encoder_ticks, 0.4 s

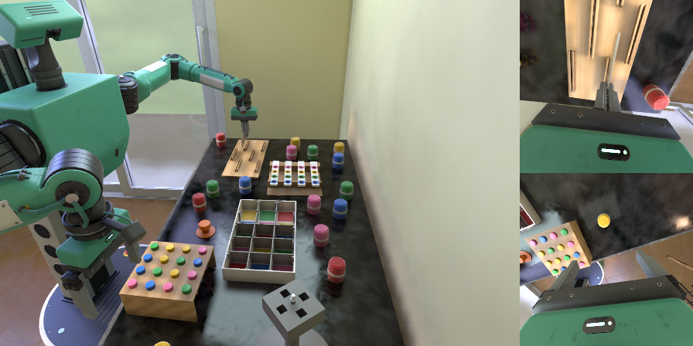R joints 113 71 -100 109 101 -98 38, 509 -414 241, 0 0 -100, 0 -100 0, 110. L joints 77 96 -86 110 88 -80 -69, 413 577 76, 1 -1 -100, -99 -12 -1, 2. Torso joints 479. Base. Camera 873 -715 684, -25 82 -51, 96 28 -4
3334,2861,906,3290,3193,929,2478,110,2925,3137,1065,3300,3053,1136,1266,2,479,0,0,2048

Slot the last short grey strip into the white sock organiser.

3333,2861,905,3290,3193,929,2478,110,2948,3082,1127,3334,3073,1050,1459,0,479,0,0,2048
